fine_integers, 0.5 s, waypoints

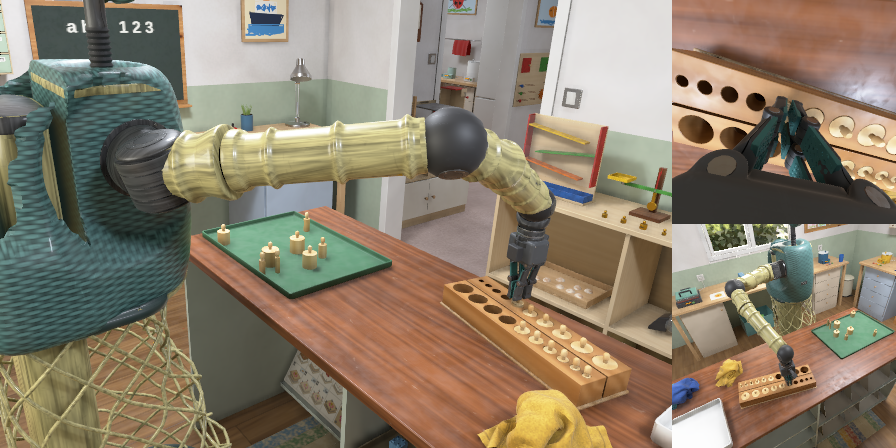R 832 -506 97, -1 1 -100, -20 -98 0, 5. Base. Camera -284 -1191 727, 57 74 -36, 80 -60 3
83151,-50643,9651,-31197,3223,131,509,0,0,0

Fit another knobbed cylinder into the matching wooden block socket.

83166,-50552,8414,-31188,3218,112,0,3,1,-3
